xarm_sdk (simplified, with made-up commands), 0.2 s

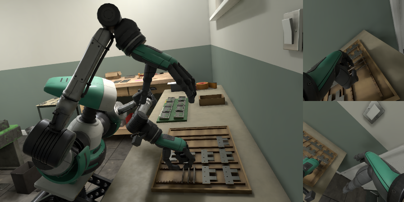R 554 -350 1174, -1 0 -100, 100 0 -1, 96, tips 15 -12 123, 21 106 124, 4 106 125, -13 107 122, -28 104 102. L 563 -208 885, 19 -1 -98, -98 3 -19, 3, tips 18 -34 106, 18 -60 108, 6 -43 74, -10 -40 66, -21 -39 59. Base. Camera 621 -866 1304, -19 95 -25, 98 17 -13
right.set_servo_cartesian([554.1, -350.3, 1174.0, -179.5, -0.1, 90.0])
right.set_gripper_position(850)
right.move_thumb(15.0, -12.0, 123.1)
right.move_index(21.1, 105.6, 124.2)
right.move_middle(4.0, 106.3, 125.3)
right.move_ring(-12.5, 106.7, 121.6)
right.move_little(-28.1, 104.4, 102.2)
left.set_servo_cartesian([562.5, -208.0, 885.0, -169.2, -0.4, -91.9])
left.set_gripper_position(27)
left.move_thumb(17.7, -33.8, 106.3)
left.move_index(18.0, -60.5, 108.4)
left.move_middle(6.0, -43.1, 74.0)
left.move_ring(-10.1, -39.8, 65.8)
left.move_little(-21.2, -39.1, 59.3)
base.move(0.0, 0.0, 0.0)

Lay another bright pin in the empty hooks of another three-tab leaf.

right.set_servo_cartesian([554.0, -350.3, 1174.1, -179.5, -0.1, 90.0])
left.set_servo_cartesian([563.8, -207.8, 879.5, -169.1, -0.5, -91.9])
left.set_gripper_position(26)
left.move_thumb(17.7, -33.9, 106.3)
left.move_index(18.0, -60.3, 108.3)
left.move_middle(6.0, -43.1, 74.1)
left.move_ring(-10.2, -39.7, 65.7)
left.move_little(-20.9, -39.1, 59.3)
